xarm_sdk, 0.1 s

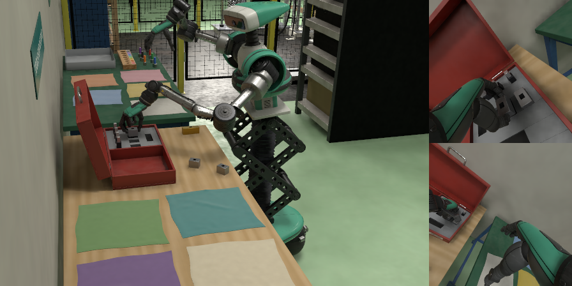R 480 -50 375, 0 0 -100, 100 0 0, 96, tips 15 -12 123, 21 106 124, 4 106 125, -13 107 122, -28 104 102. L 631 192 81, 0 0 -100, -100 -7 0, 37, tips 15 -21 124, 24 -72 125, 7 -73 125, -10 -42 56, -22 -41 51. Base. Camera 697 2283 951, -19 -89 -41, -98 19 2
right.set_servo_cartesian([480.4, -49.9, 375.1, -179.9, 0.0, 90.0])
right.set_gripper_position(850)
right.move_thumb(14.9, -12.0, 123.1)
right.move_index(21.1, 105.6, 124.2)
right.move_middle(3.9, 106.3, 125.3)
right.move_ring(-12.6, 106.7, 121.6)
right.move_little(-28.2, 104.3, 102.2)
left.set_servo_cartesian([631.2, 191.8, 80.7, -179.9, -0.1, -86.1])
left.set_gripper_position(325)
left.move_thumb(15.3, -20.7, 124.4)
left.move_index(23.5, -72.4, 125.5)
left.move_middle(6.8, -72.6, 124.8)
left.move_ring(-10.5, -42.5, 55.7)
left.move_little(-22.0, -41.5, 51.0)
base.move(0.0, 0.0, 0.0)

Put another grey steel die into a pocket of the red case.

right.set_servo_cartesian([480.1, -50.1, 375.2, -180.0, 0.0, 90.0])
left.set_servo_cartesian([631.5, 190.8, 80.2, -179.9, -0.1, -86.1])
left.set_gripper_position(195)
left.move_thumb(17.1, -41.6, 119.3)
left.move_index(22.8, -60.6, 122.5)
left.move_middle(6.4, -63.0, 122.0)
left.move_ring(-10.2, -42.4, 55.7)
left.move_little(-21.4, -41.0, 51.9)
